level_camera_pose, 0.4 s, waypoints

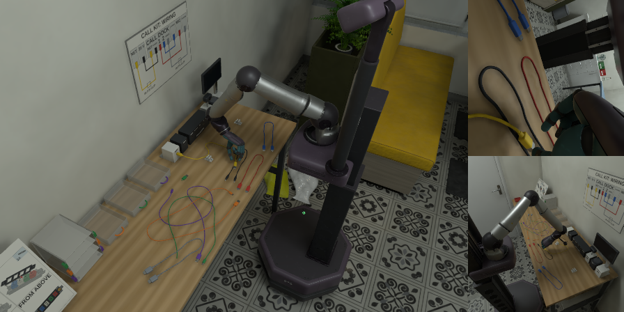R 13 1246 1200, -6 87 -50, 99 -2 -15, 13, tips 15 27 124, 16 66 125, 7 44 74, -10 40 66, -22 39 60. Base. Camera 2112, 0 72 70, 100 0 0
R503812550494587450599498485013t500500500i500500500m500500500r500500500l500500500 B500500500

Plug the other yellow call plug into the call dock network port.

R503819550495587450599498486013
